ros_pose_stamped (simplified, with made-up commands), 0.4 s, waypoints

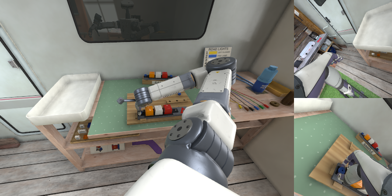R 388 -468 55, 1 -1 -100, 63 -78 1, 10, tips 16 28 124, 16 61 125, 6 45 70, -10 42 62, -22 41 56. L 625 2 258, 0 0 -100, -100 0 0, 96, tips 15 12 123, 21 -106 124, 4 -106 125, -13 -107 122, -28 -104 102. Base. Head -59 39. Camera 95 -74 553, 40 -67 -63, -86 -52 0
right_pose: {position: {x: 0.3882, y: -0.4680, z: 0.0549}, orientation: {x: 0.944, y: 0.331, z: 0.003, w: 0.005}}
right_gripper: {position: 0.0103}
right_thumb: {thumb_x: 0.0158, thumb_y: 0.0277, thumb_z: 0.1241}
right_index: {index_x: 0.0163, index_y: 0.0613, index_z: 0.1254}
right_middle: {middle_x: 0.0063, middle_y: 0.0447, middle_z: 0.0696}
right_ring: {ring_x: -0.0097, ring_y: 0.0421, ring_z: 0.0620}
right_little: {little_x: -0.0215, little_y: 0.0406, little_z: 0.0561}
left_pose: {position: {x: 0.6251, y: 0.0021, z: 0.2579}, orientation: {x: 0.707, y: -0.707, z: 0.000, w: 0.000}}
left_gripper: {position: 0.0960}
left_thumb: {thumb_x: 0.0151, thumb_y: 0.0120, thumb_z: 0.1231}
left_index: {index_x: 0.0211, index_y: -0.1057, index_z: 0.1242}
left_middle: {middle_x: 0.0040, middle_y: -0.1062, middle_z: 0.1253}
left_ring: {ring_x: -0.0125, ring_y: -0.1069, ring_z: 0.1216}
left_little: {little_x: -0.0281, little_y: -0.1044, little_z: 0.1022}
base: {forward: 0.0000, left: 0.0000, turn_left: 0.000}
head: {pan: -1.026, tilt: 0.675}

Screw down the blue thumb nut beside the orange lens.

right_pose: {position: {x: 0.3889, y: -0.4672, z: 0.0554}, orientation: {x: 0.944, y: 0.329, z: 0.000, w: 0.011}}
right_gripper: {position: 0.0171}
right_thumb: {thumb_x: 0.0101, thumb_y: 0.0243, thumb_z: 0.1242}
right_index: {index_x: 0.0206, index_y: 0.0654, index_z: 0.1255}
right_middle: {middle_x: 0.0063, middle_y: 0.0446, middle_z: 0.0696}
right_ring: {ring_x: -0.0098, ring_y: 0.0421, ring_z: 0.0621}
right_little: {little_x: -0.0209, little_y: 0.0406, little_z: 0.0547}
left_pose: {position: {x: 0.6250, y: 0.0022, z: 0.2579}, orientation: {x: 0.707, y: -0.707, z: 0.000, w: 0.000}}
base: {forward: 0.0000, left: 0.0001, turn_left: 0.000}
